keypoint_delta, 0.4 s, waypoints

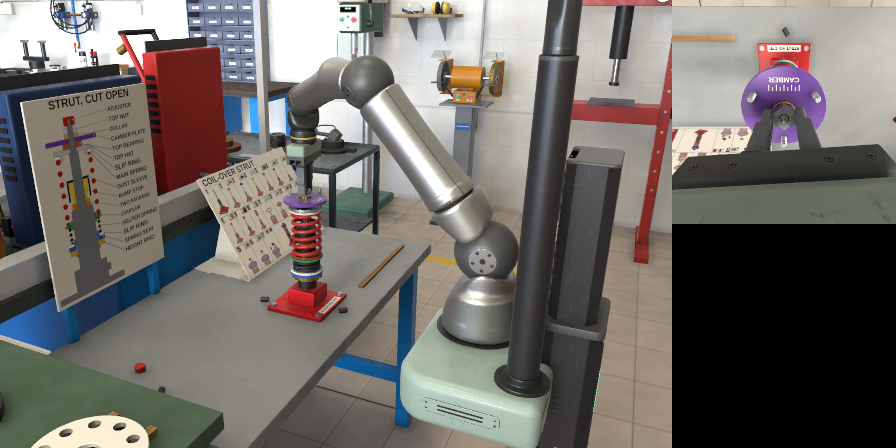R -81 437 1477, 0 100 0, -35 0 -94, 26. Base. Camera 1483, 0 34 94, 100 1 0

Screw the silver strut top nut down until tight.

R500500500492500475508500525 B500500500
